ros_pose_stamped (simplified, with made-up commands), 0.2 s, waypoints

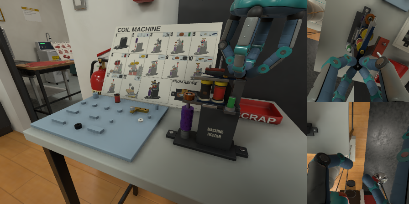R 403 -251 252, 0 0 -100, -69 -73 0, 27, tips 0 -20 111, 94 0 110, 0 20 111, -94 0 110. L 432 -16 168, 5 7 -100, 42 91 8, 10, tips 0 12 122, 12 0 122, 0 -12 121, -12 0 122. Base. Head 22 24. Camera 162 35 213, 85 34 -41, 37 -93 0
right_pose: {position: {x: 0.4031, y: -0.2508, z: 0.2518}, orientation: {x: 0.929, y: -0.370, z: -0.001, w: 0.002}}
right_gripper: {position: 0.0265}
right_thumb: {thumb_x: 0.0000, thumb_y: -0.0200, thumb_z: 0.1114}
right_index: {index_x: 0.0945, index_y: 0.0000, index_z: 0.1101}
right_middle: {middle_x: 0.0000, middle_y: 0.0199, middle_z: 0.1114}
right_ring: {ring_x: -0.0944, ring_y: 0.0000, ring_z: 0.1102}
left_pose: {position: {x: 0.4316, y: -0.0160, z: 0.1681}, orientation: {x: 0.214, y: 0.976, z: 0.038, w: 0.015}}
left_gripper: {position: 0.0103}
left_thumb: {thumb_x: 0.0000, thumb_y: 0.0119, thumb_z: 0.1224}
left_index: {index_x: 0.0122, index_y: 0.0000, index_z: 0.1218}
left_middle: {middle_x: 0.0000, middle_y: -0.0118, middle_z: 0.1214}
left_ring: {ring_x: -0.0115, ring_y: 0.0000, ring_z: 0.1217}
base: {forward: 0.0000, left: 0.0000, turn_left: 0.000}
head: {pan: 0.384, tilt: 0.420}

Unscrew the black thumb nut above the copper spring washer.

right_pose: {position: {x: 0.4027, y: -0.2509, z: 0.2519}, orientation: {x: 0.929, y: -0.370, z: -0.001, w: 0.002}}
right_gripper: {position: 0.0273}
right_thumb: {thumb_x: 0.0000, thumb_y: -0.0209, thumb_z: 0.1115}
right_index: {index_x: 0.0971, index_y: 0.0000, index_z: 0.1075}
right_middle: {middle_x: 0.0000, middle_y: 0.0202, middle_z: 0.1106}
right_ring: {ring_x: -0.0967, ring_y: 0.0000, ring_z: 0.1085}
left_pose: {position: {x: 0.4314, y: -0.0160, z: 0.1691}, orientation: {x: 0.026, y: 0.999, z: 0.034, w: 0.019}}
left_gripper: {position: 0.0000}
left_thumb: {thumb_x: 0.0000, thumb_y: 0.0044, thumb_z: 0.1185}
left_index: {index_x: 0.0015, index_y: 0.0000, index_z: 0.1161}
left_middle: {middle_x: 0.0000, middle_y: -0.0016, middle_z: 0.1161}
left_ring: {ring_x: -0.0014, ring_y: 0.0000, ring_z: 0.1165}
base: {forward: 0.0001, left: 0.0000, turn_left: 0.000}
head: {pan: 0.381, tilt: 0.411}
